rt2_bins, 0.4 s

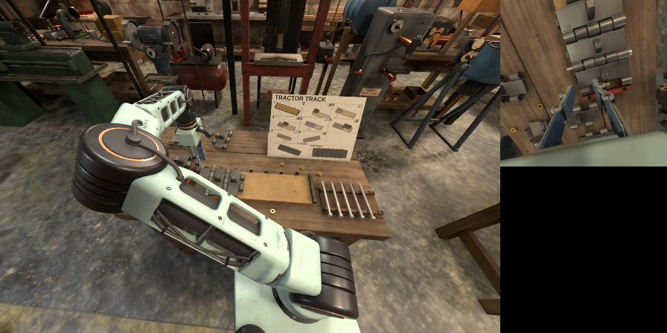R 489 304 108, -1 -1 -100, -99 16 1, 40. Base. Camera -3 129 641, 64 -5 -77, -8 -100 0

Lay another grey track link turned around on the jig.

0 166 194 121 128 127 127 182 128 128 128
